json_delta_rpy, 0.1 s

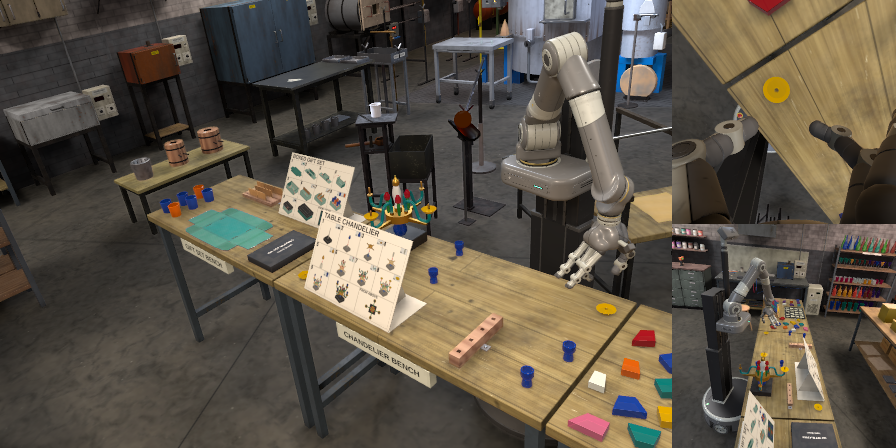R 249 403 997, 0 -1 -100, 94 -35 0, 61, tips 0 -43 169, 30 125 157, 0 41 171, -30 122 160. Base. Camera 1508 1206 1958, -40 -79 -46, -85 51 -14

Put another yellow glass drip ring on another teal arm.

{"arm": {"position": {"x": -3.4, "y": 4.0, "z": -16.6}}}
